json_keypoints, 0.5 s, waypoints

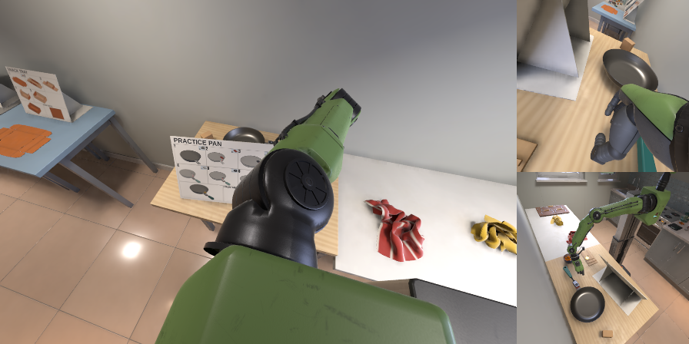R 79 -645 59, -15 19 -97, 97 -15 -17, 23, tips 17 21 107, 16 73 108, 7 44 74, -10 40 66. Base. Head -74 56. Camera 69 -69 754, 15 -54 -83, -96 -27 0
{"arm": {"points": [96.1, -667.1, 175.8, 57.7, -641.4, 63.0, 99.6, -647.7, 55.5], "thumb": [16.6, 20.5, 106.5], "index": [16.4, 73.3, 107.7], "middle": [6.6, 43.8, 74.4], "ring": [-9.9, 40.3, 65.9]}, "base": [0.0, 0.0, 0.000], "head": [-1.300, 0.970]}

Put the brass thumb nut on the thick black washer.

{"arm": {"points": [85.4, -656.7, 166.7, 46.9, -632.5, 53.5, 89.4, -638.6, 46.1], "thumb": [16.5, 20.5, 107.0], "index": [16.3, 74.1, 107.7], "middle": [6.6, 43.9, 74.1], "ring": [-9.9, 40.3, 66.0]}}
